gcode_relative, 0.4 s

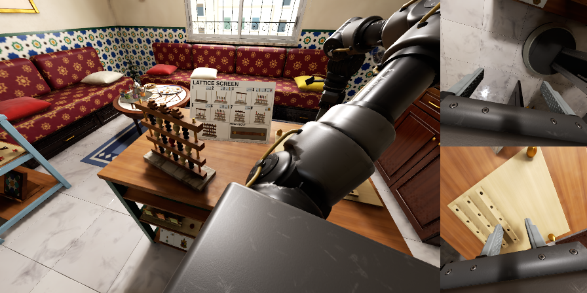R 6 -759 969, 1 1 -100, -8 -100 -1, 43. L 376 87 932, 0 0 -100, -97 -22 0, 110. Base. Head -62 40. Camera 90 -75 1295, 36 -68 -64, -88 -47 0

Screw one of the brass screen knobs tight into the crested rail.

T1 G91 G1 X-76.5 Y-46.9 Z-37.3 A0.3 B0.1 C0.6 S43.1
